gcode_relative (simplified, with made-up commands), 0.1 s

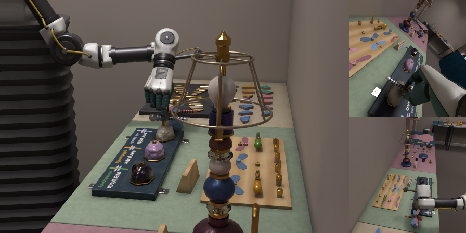R 451 -372 87, -3 -2 -100, -26 -97 2, 1, tips 15 35 124, 16 58 125, 7 45 63, -10 43 56, -22 42 51. Base. Camera 345 -1756 526, 9 95 -30, 100 -10 0

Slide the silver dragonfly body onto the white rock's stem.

G91 G1 X0.0 Y0.0 Z0.0 A0.0 B0.0 C0.0 S0.4
M100 (thumb) 0.0 -5.0 1.0
M100 (index) 0.0 5.1 1.0
